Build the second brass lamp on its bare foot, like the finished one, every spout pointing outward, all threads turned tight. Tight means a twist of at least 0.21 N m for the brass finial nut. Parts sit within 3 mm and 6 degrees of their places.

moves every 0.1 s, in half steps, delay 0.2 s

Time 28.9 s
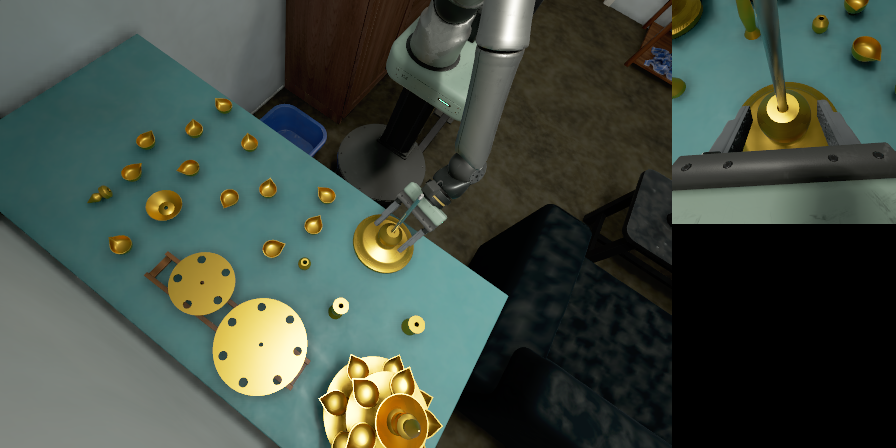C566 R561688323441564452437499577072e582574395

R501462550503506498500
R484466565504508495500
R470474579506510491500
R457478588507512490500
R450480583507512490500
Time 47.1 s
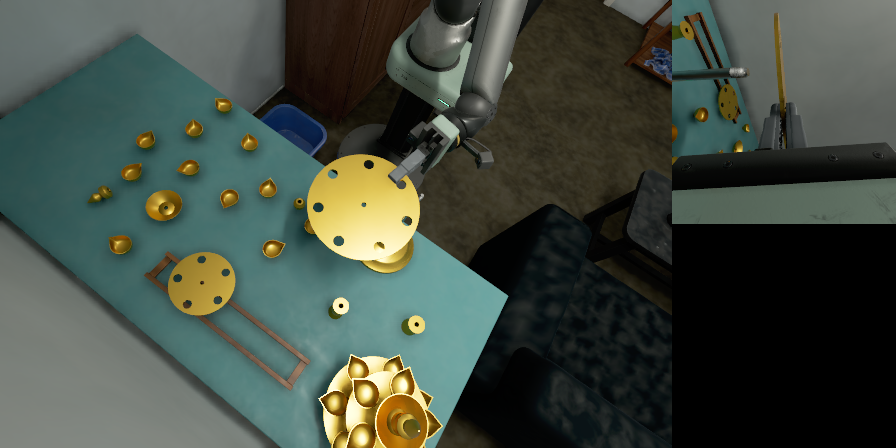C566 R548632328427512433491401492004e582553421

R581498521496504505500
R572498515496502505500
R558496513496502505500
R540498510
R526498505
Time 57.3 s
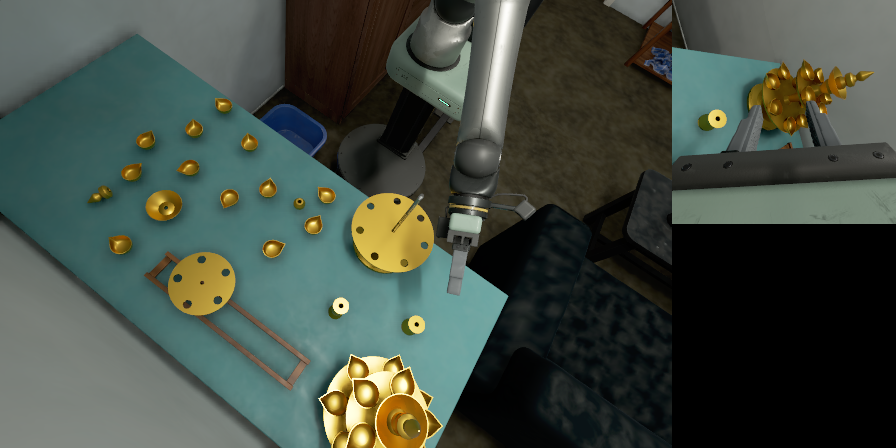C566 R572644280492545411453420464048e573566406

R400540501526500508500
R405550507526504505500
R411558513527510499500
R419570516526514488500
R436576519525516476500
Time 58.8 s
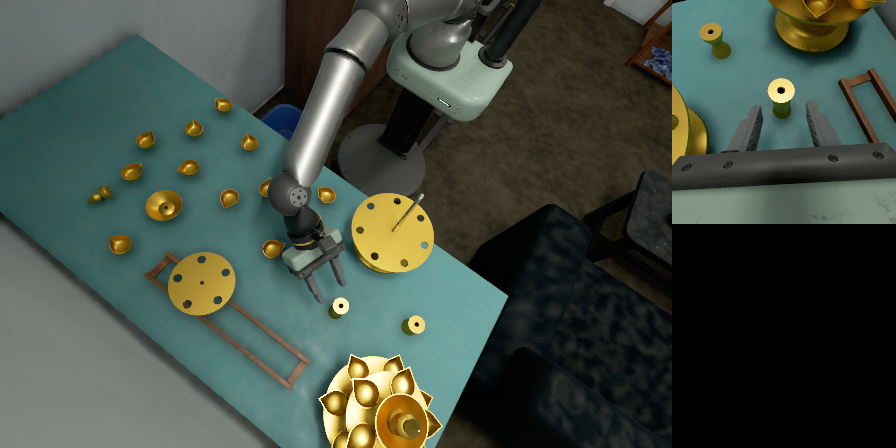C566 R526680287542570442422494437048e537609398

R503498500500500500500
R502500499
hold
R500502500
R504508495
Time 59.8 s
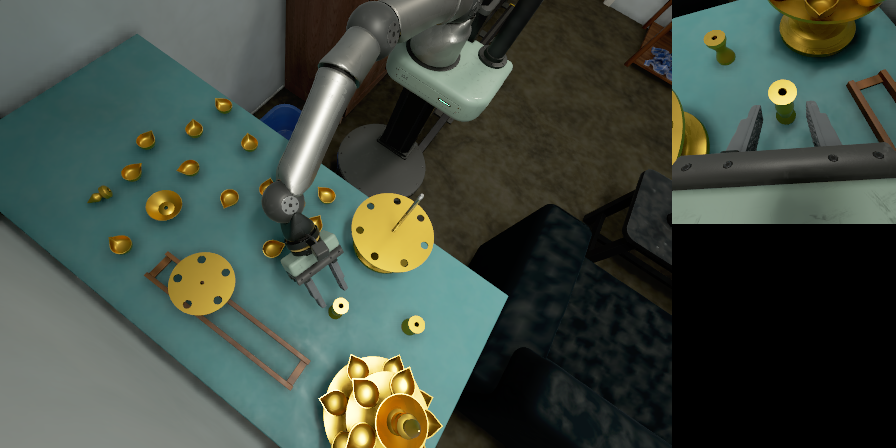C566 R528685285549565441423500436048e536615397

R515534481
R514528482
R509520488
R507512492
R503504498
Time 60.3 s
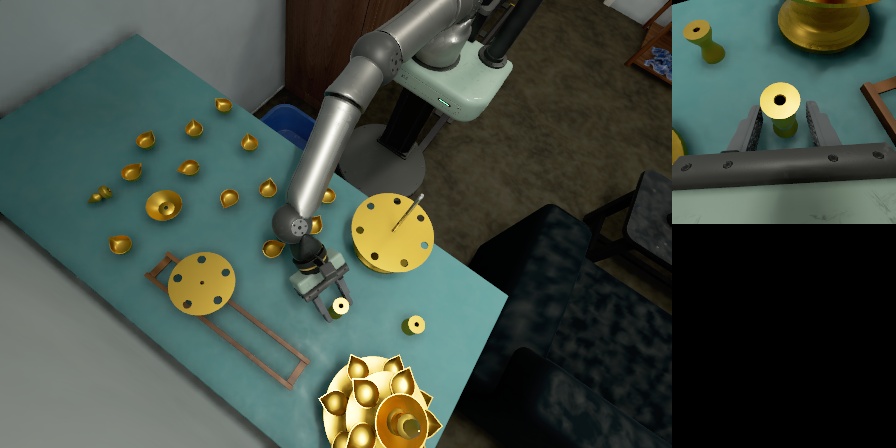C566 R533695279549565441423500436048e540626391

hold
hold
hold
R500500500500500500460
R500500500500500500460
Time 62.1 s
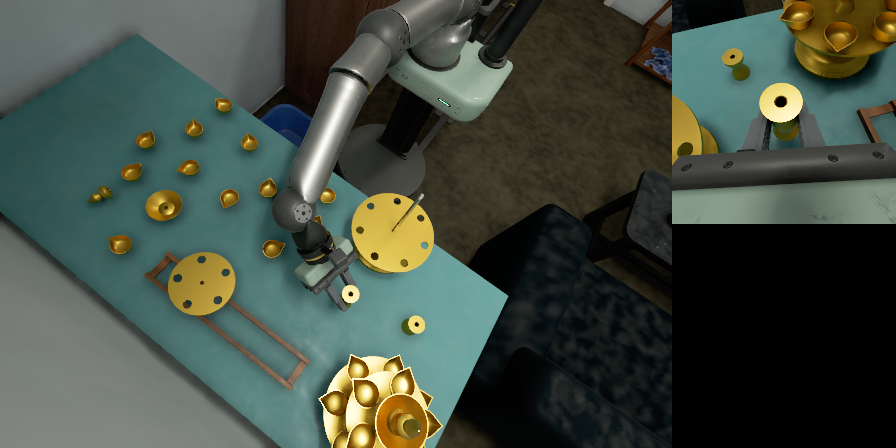C566 R536675282555564446430500428027e541614393

R524396537500474500500
R528398539500474500500
R530400542500474500500
R532406548502474499500
R534414554502472499500
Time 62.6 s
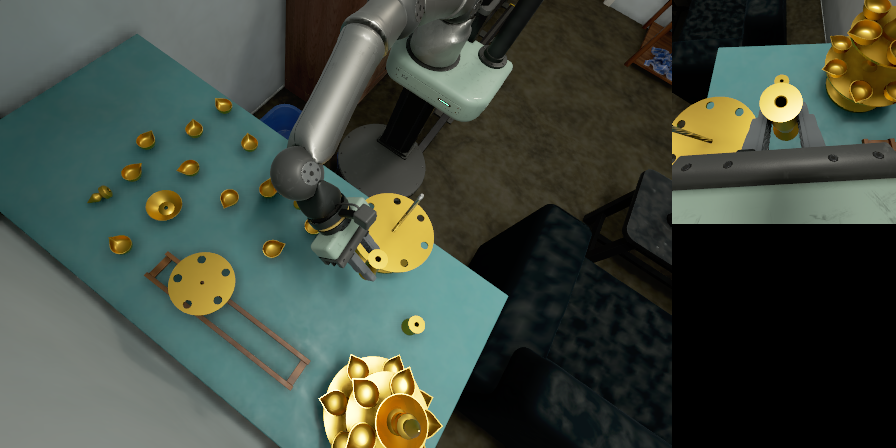C566 R543647292566565461449499414027e543600397

R543436566500470500500
R553460575500468500500e502440542
R558478582500468500500e501440550
R554492580500472500500
R541498564502480499500
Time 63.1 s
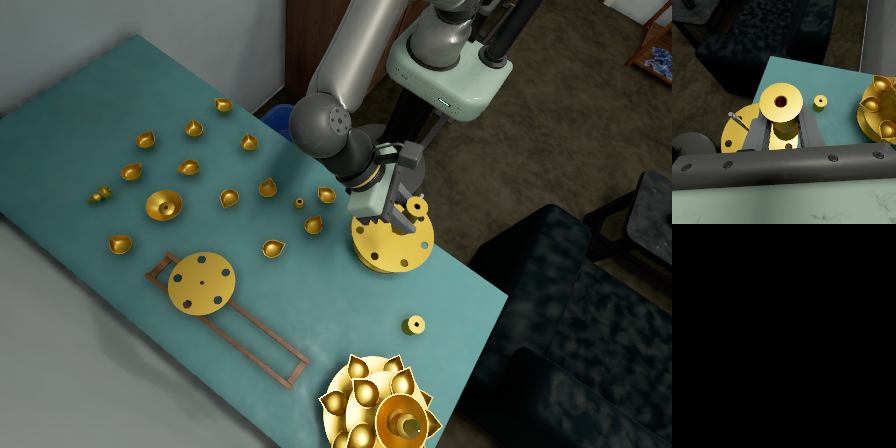C566 R554627309573565480474499403027e546586404

R527500542502488499500
R513500520
R503498508500498500500
hold
hold
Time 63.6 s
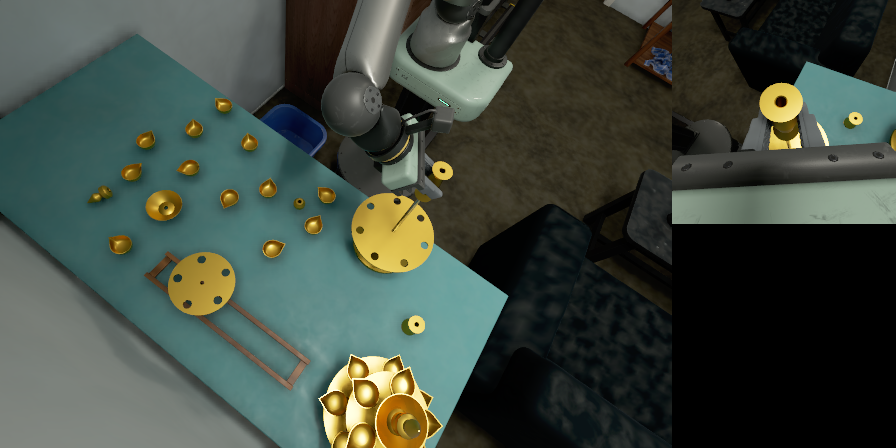C566 R564626323576565492490500401027e547575413

R499500498
R499502498
R500506500
R500508500
R500508500
R500508500
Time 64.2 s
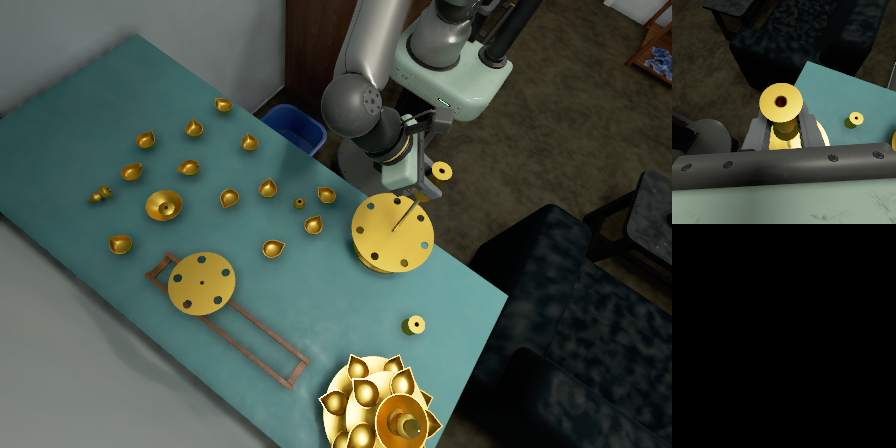C566 R564627323576565492490500400027e547575413

R500508500
R499508498
R500508500
R500508500
R500508500
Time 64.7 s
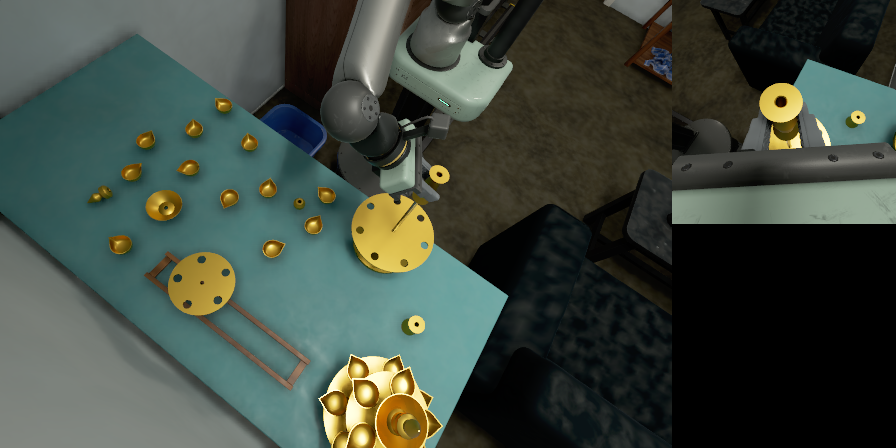C566 R564630323576565492490500400027e547576413

R500508500
R500508500
R498508501
R499506498
R499502498
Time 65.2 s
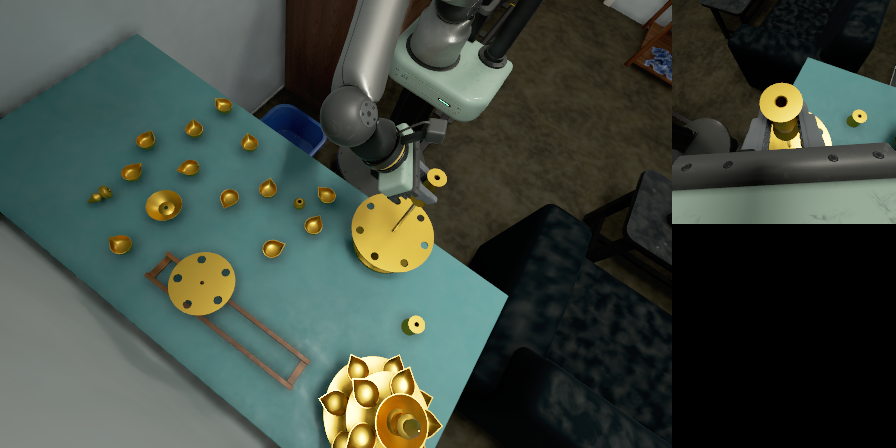C566 R564632323576565492490500400027e546577412

hold
hold
hold
R500512500
R500528500
R499546498
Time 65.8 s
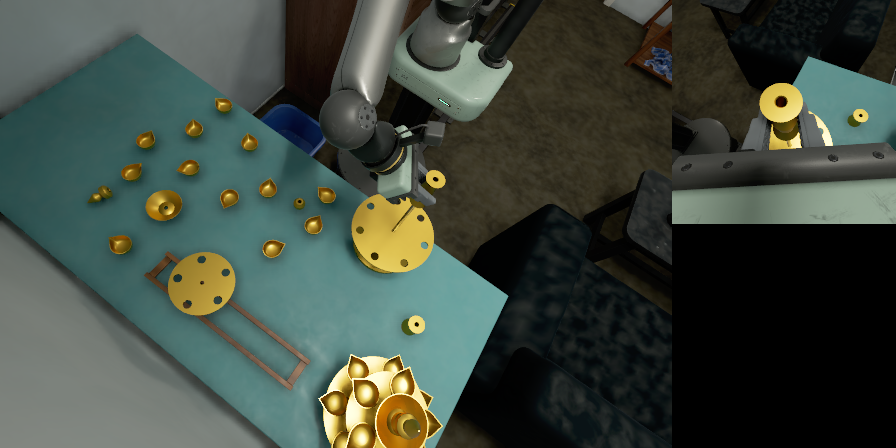C566 R564633323576565493490500400027e546577412

R499560498
R499568498
R499576498
R499576498
R499576498
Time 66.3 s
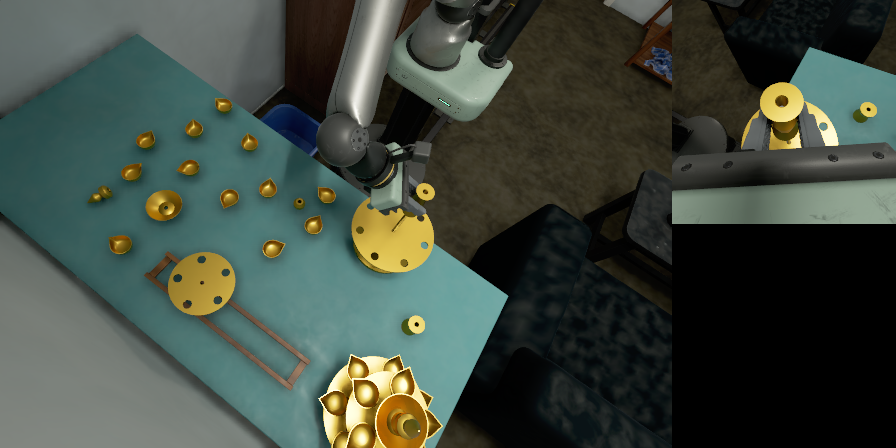C566 R564647323576565492490500400027e544581410

R499570498
R499566498
R499554498
R499540498e490524493
R499524498e492518496
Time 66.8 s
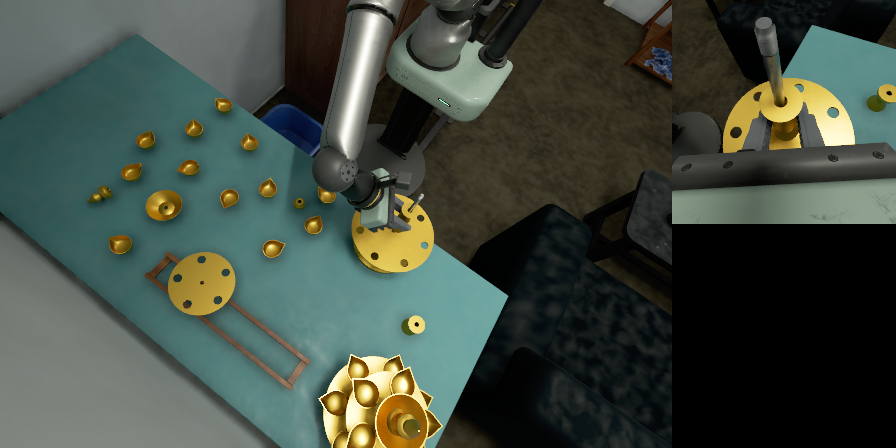C566 R564667323576565492490500400027e540590406

R499508498e496508498
R499502498
hold
hold
hold
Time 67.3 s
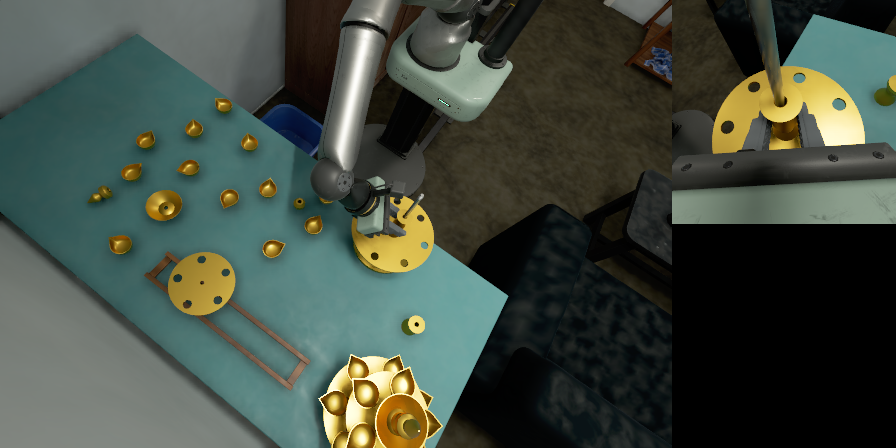C566 R564673323576565492490500400027e539593405

R500500500
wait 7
R500498500500500500518
R500500500
hold
hold
hold
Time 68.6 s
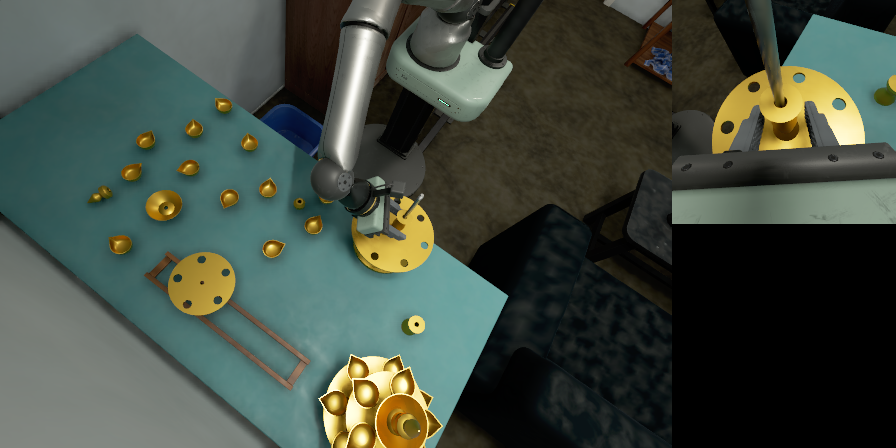C566 R564673323576565492490500401045e539593406

hold
R493492500500500500511
R486484501
R472474503500500503500
R458470507501500504500
R437480516502500509500
R421496522502500516500
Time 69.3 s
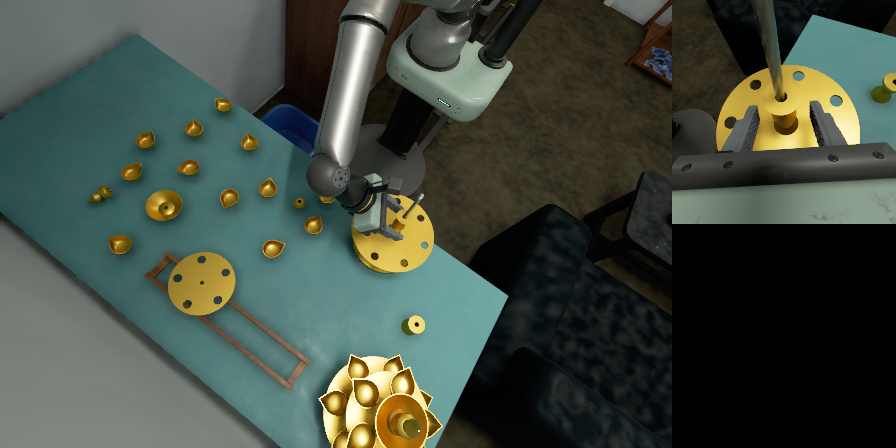C566 R561670324575565492490500400056e538592407

R409510529501500522500
R402520533503500523500
R397524536504500525500
R397524536505500526500
R398524535505500526500
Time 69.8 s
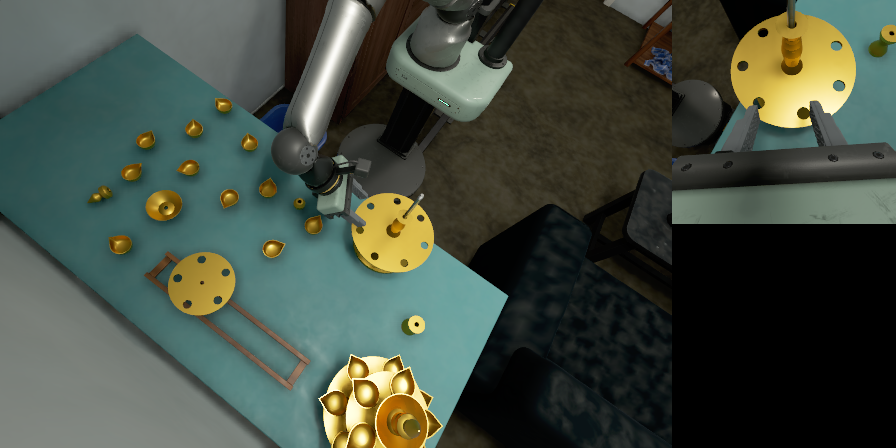C566 R541669329566575493490500401056e536590410

R397524533502500526500
R396524535502500526500e483512513
R397522536504500525500
R397522536504502525500
R396524535503502528500
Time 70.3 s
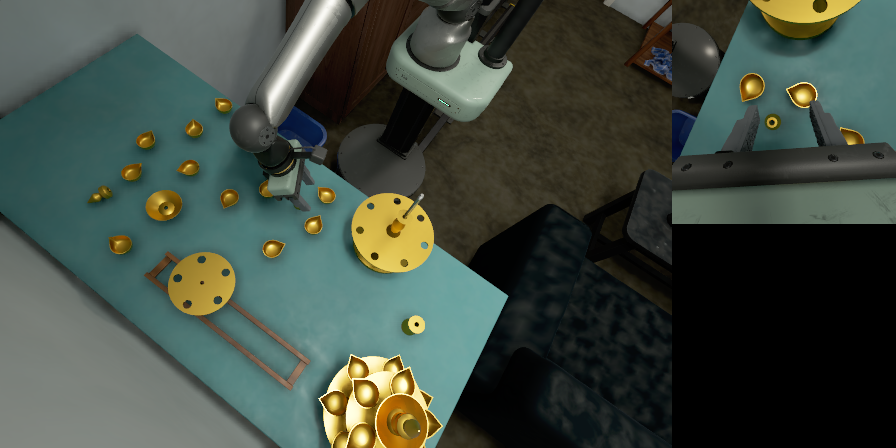C566 R509676340543590496490501401056e533593412

R396522535503500528500
R396522535503500528500
R396522535502500526500
R394520536504502525500
R396522535505502526500
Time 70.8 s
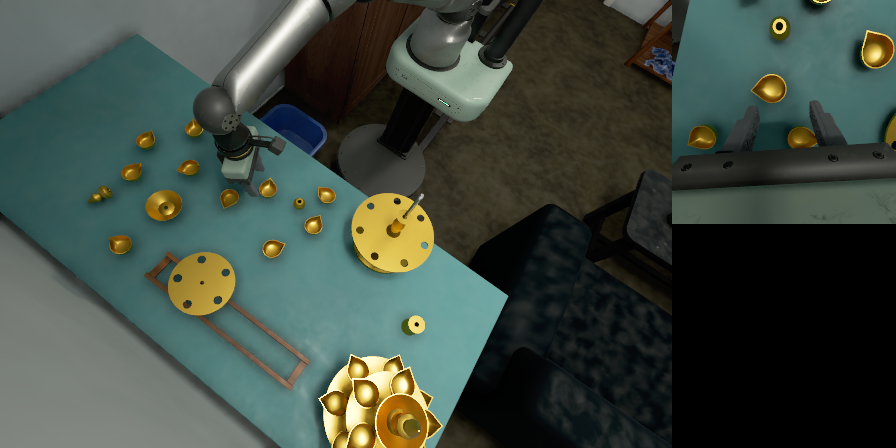C566 R483682349522597499489501401056e529599413

R397522533503500528500
R402518533504500525500
R409516532503500523500
R434514523501500517500
R458508514501500512500
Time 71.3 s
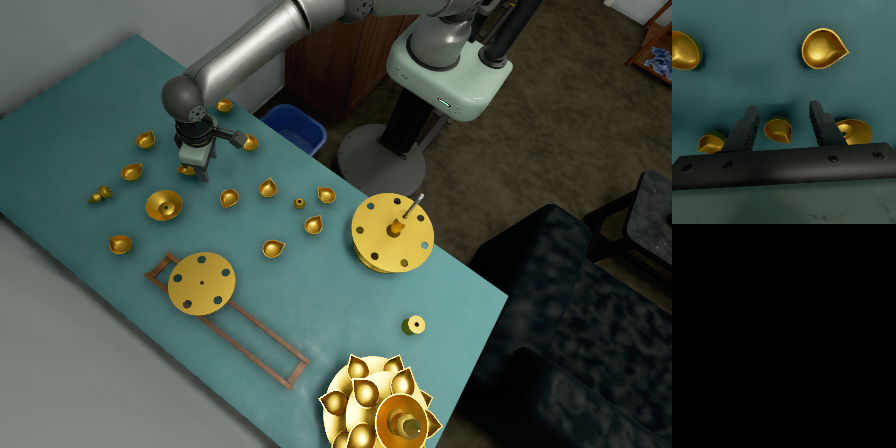C566 R451688360496600503487502401056e523611413

R478504504
hold
hold
hold
hold
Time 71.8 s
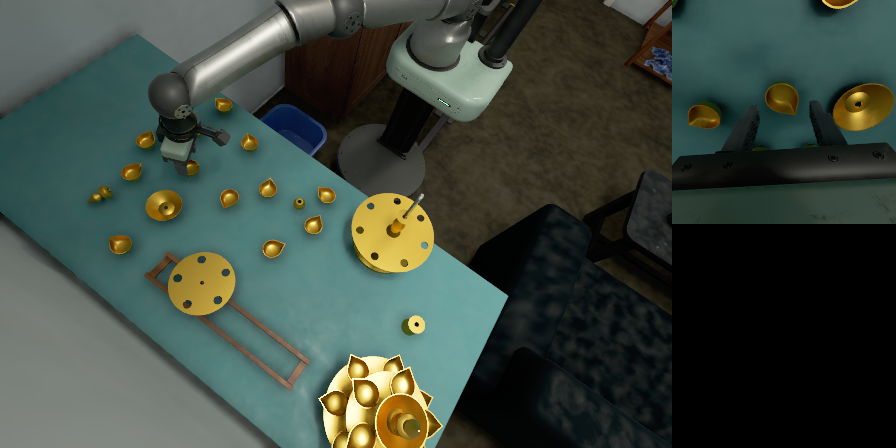C566 R441690364487599504487502401056e521619414

R501512502500498500500
R500526503500496500500
R496538505501494502500
R496544505
R498536504498498501500
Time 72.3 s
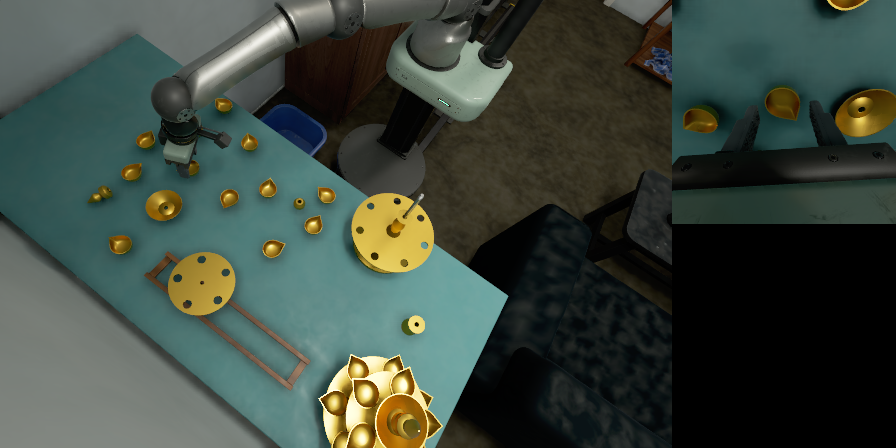C566 R440694364487599504489502401056e521619414

R498522501
R500508500
hold
hold
hold
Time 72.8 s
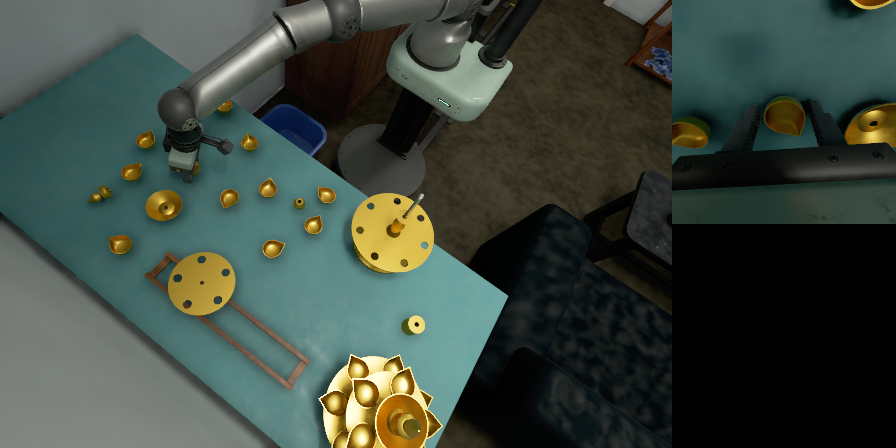C566 R440701365486599503491502400056e520622414

R499500498500500500460
R500500500500500500460
R500500500500500500460
R500500500500500500490
R500500500500500500490
R500500500500500500490
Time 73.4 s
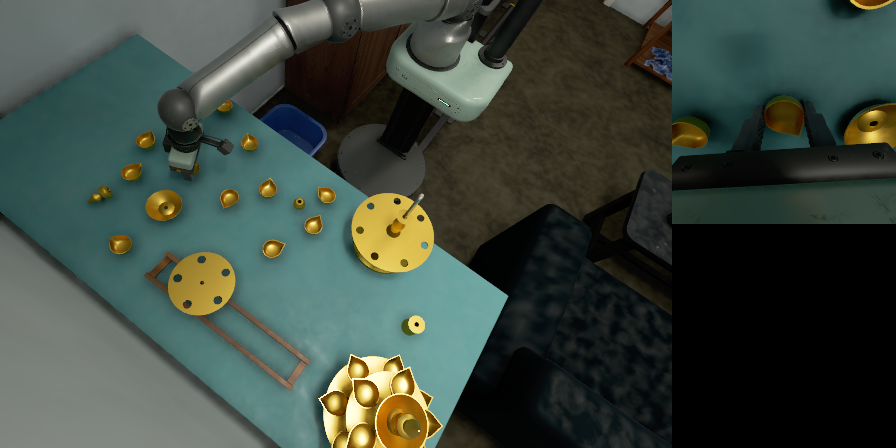C566 R440701365486599503491502400041e520622414

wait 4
R500490500
R502478499
R514462495
R529454488500502500500
R551452478500506500500
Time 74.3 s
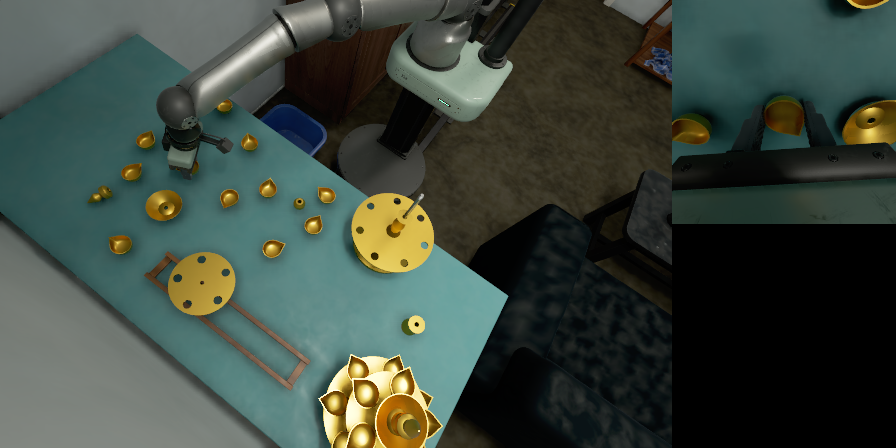C566 R440698365486599503491502400041e520620414

R572456470502508499500e534420494
R586458464502510499500
R592462462500510500500
R592464462500510500500
R593464464500512500500
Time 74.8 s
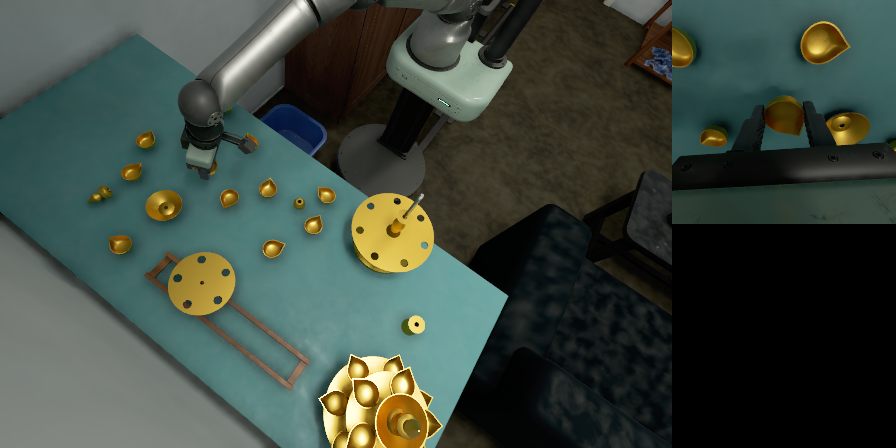C566 R456686358486599504485502401041e529600413

R594468461500512500500
R595474460502510499500
R595486460502510499500
R598494460500510500500
R600496459500510500500
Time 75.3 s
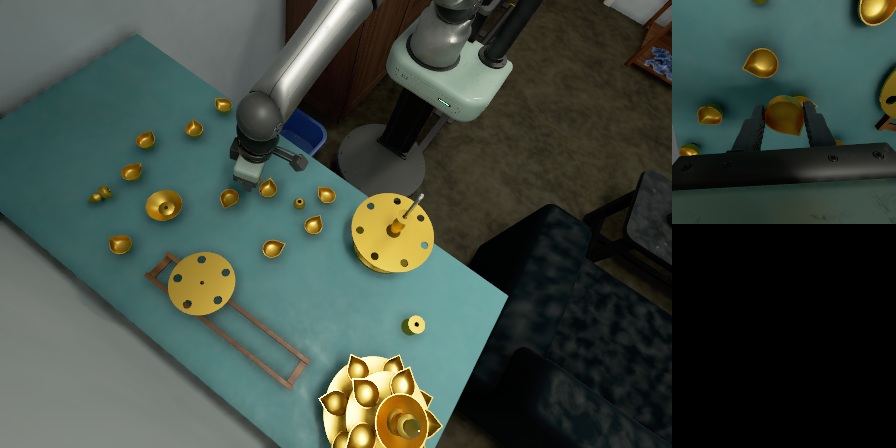C566 R482677347486599506475502403041e544584408

R600498459500510500500
R597500459500510500500e544488482
R600502459500510500500
R600500459500510500500
R598498457500510500500
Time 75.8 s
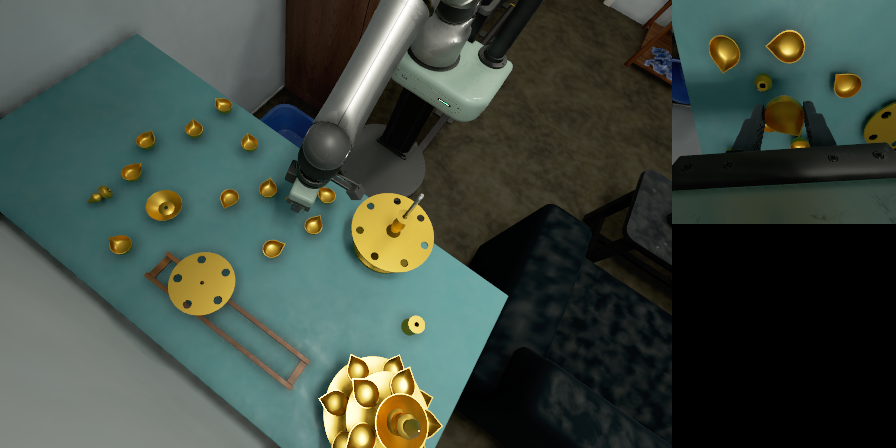C566 R510676336486599507465502406041e558578402

R592500462502510499500
R584502466500510500500
R565500473
R542500483499504498500
R518500491
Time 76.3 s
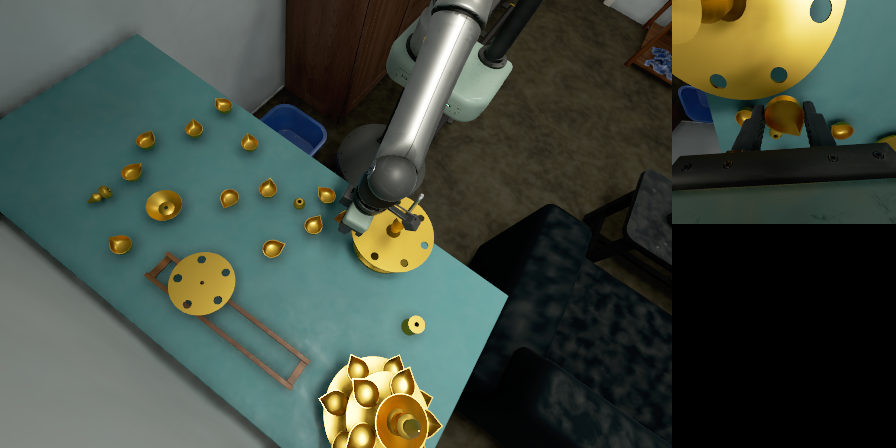C566 R536677325487599509456502410041e571577396

hold
hold
hold
R500502503
R500506503501498502500
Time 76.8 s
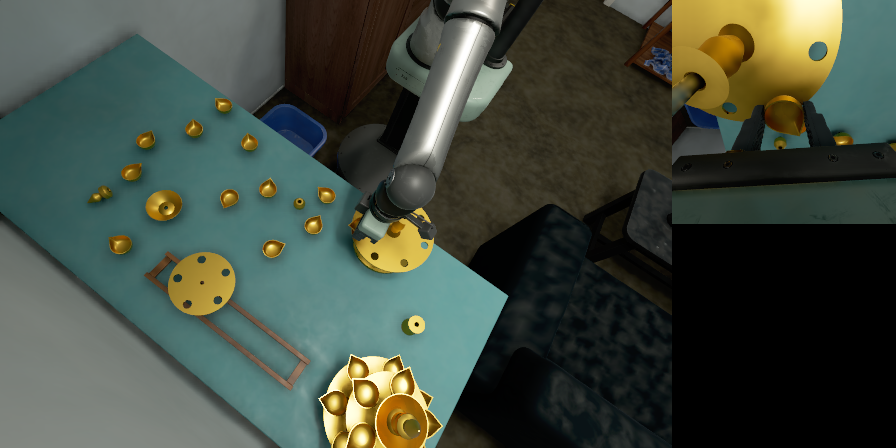C566 R542677323488599508455502411041e574578394

R498510501
R500512500
R500510500
R500508500
hold
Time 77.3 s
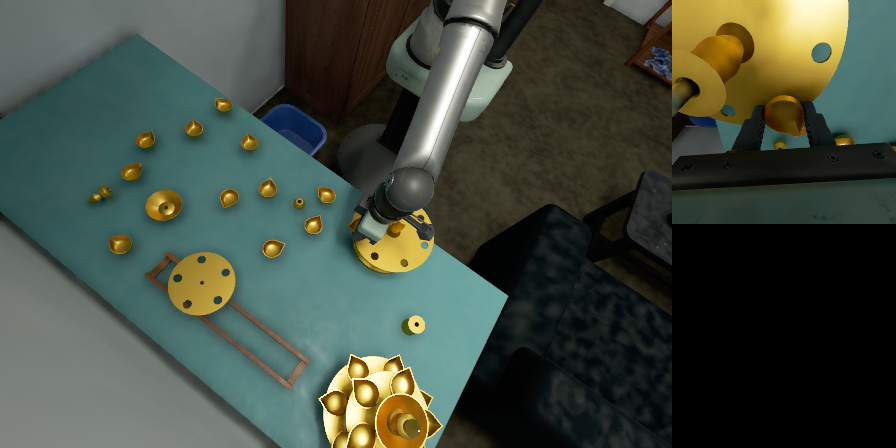C566 R542679323487599509455502411041e574578394

hold
hold
R500500500500500500514
hold
hold
hold
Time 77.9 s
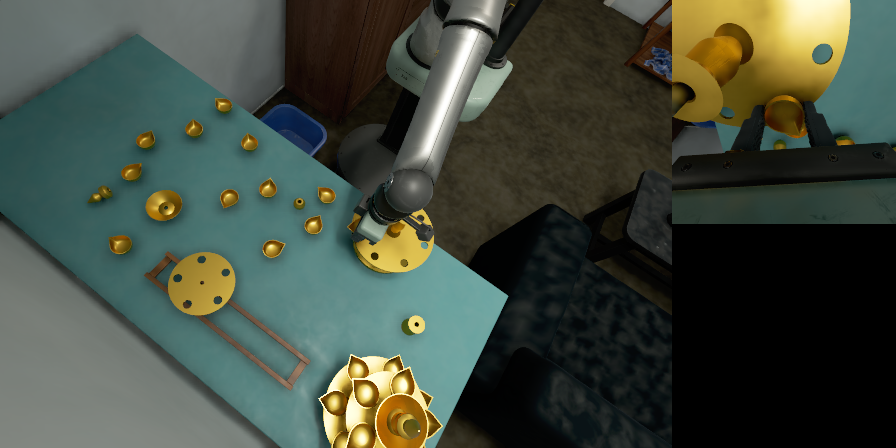C566 R542680323487599509455502411055e574579393

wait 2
R502490499
R502478499
R496464501499504498500
R485458504498508497500
R461472512494518492500
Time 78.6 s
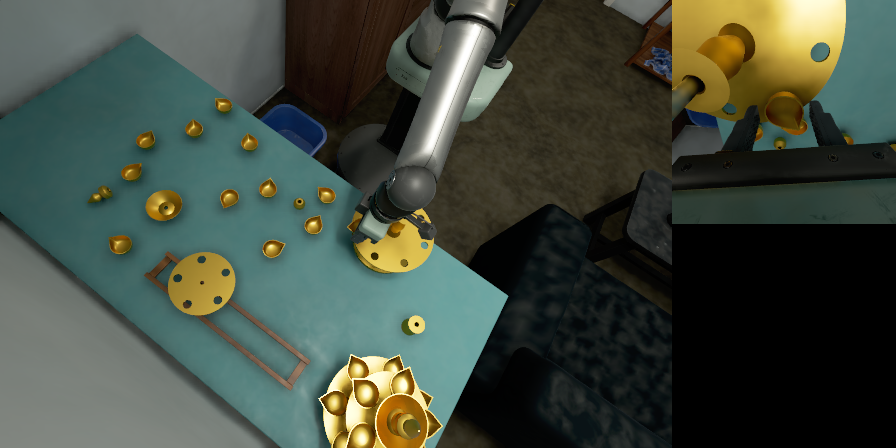C566 R542677323487599509455502411055e574578394

R439490522492526486500
R416504529488534484500e433504528
R408514531484538482500e428508530
R400518534484540482500e430512531
R400516531482540483500
